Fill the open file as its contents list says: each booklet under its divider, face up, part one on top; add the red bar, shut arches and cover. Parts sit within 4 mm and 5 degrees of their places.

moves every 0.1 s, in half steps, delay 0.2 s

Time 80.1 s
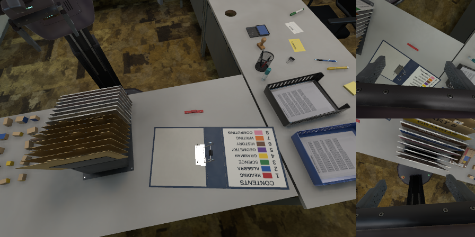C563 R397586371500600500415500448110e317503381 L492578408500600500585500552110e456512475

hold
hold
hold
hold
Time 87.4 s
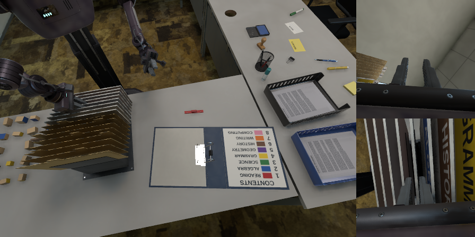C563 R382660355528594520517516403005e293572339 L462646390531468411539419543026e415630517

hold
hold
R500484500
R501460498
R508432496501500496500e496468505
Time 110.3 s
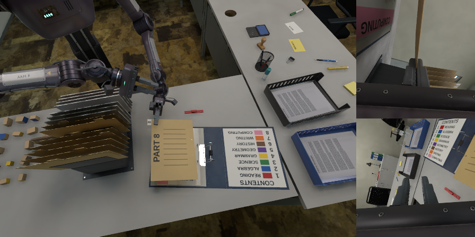C563 R470629351592538488461581457022e331600341 L459689341493499400522402500001e442642471

R479494505497494503491 L511500500498504499500
R461490509493488508500e473474486 L527502497497506501500
R443488511491482514500 L531500496497508501500
R430490511489476517500 L527502495498508499500
R424496511487474519500 L522506497498506499500
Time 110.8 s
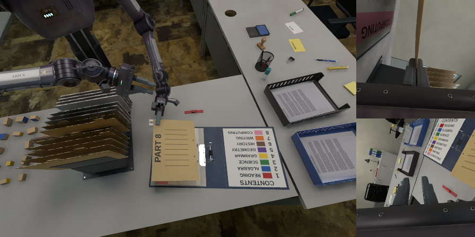C563 R464628352591541492460578451022e325596339 L463689341490498400522403500001e445640467

R424502511486472521500 L513508498498504499500
R426508510486470521500e461458490 L504510501
R427510508487470519500 L499510502
R425516507485472518500 L497516501
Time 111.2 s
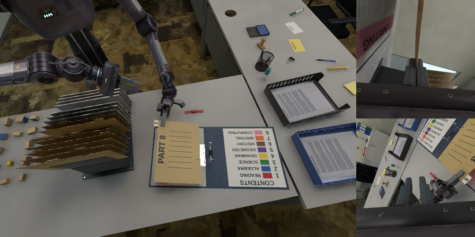C563 R447628354583555507462565434013e315588336 L467691340486497401522402500001e448639462

R427520508485472518500 L499520502
R427522508485470518500 L499524502
R427524508487470519500 L497522501
R426524511485472518500 L497512501
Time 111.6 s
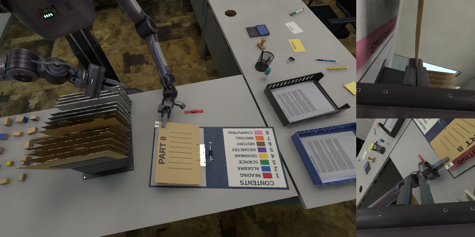C563 R431633356572567517470552420013e306582336 L467696340486497401522402500001e447639457

R424526515485472518500
R423526519485472518500e475476504
R422524523485472518500
R421524525483470517500 L499496502
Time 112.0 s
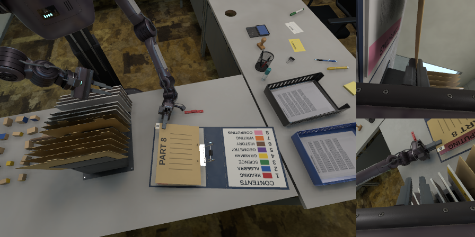C563 R417638358560577522481541411013e299578337 L467698340486497401522402500001e446638455

R420526527484470515500
R420528528486472516500
R418530532485472518500
R420532533484472515500
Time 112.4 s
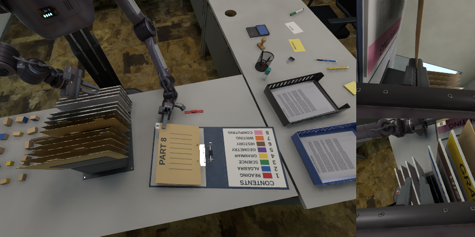C563 R399644363545586524497528404013e294575338 L467698340486497401522402500001e446638455

R425536532484474514500
R443536528490482511500
R467532520494488506500e500502500
R484520509
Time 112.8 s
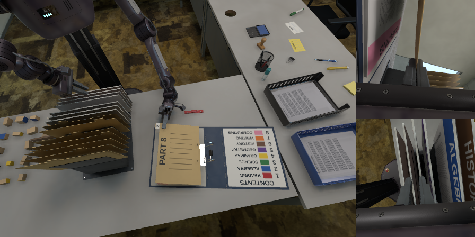C563 R381652370530593521515517403013e289575340 L467698340486497401522402500001e447638455

hold
hold
hold
hold
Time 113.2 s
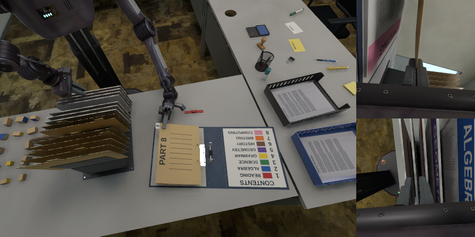C563 R379655371529594520517516403013e289575340 L467698340486497401522402500001e446638455

hold
R503500503 L501496504
hold
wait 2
R498512506499500502500 L499496502500500500540
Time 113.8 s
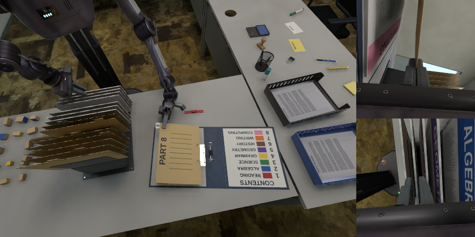C563 R380655371529594520517516403013e290575340 L467698340486497401522402500001e447638455

R497528508 L499496502500500500540
R498538510 L499498502500500500540
R497540508 L497498501498500499540
R497536508 L497496501498500499540
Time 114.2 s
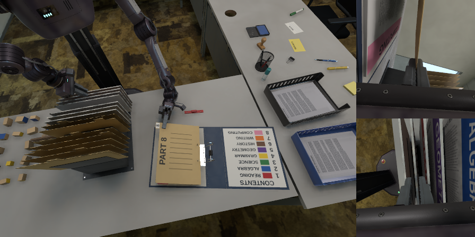C563 R380661372528594520517516403013e291578339 L467698340486497401522402500021e447638455

R497532508 L497496501500500500540
R498518506 L499498504500500500540
L499498504500500500540
L499496502500500500534
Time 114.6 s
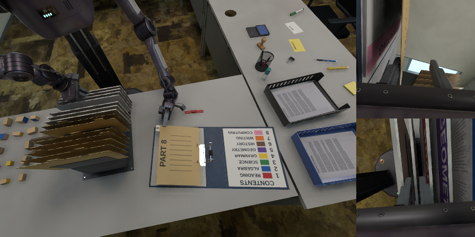C563 R379667373528594520517516403013e292581339 L467698340486497401522402500074e447638455

R499498502500500500487
hold
hold
hold
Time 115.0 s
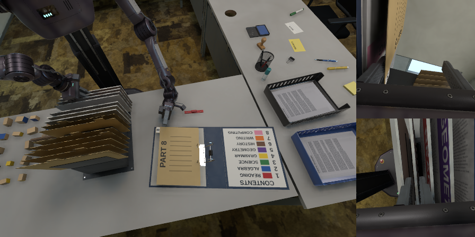C563 R380667373528594520517516403013e292581339 L467698340486497401522402500100e447638455

hold
hold
R499496502 L496498505
R500476500 L481498510500506500500
